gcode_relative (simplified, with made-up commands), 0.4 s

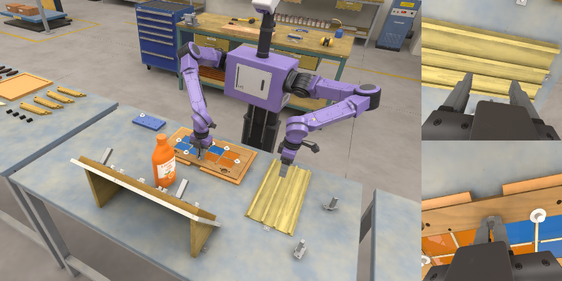R 522 -27 34, 1 0 -100, 14 -99 0, 11. L 438 350 109, 0 0 -100, -99 -14 0, 67. Base. Camera 1292 537 865, -66 -44 -61, -58 82 4

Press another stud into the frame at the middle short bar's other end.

T1 G91 G1 X-0.1 Y0.1 Z1.0 A-0.1 B-0.1 C0.0 S28.1
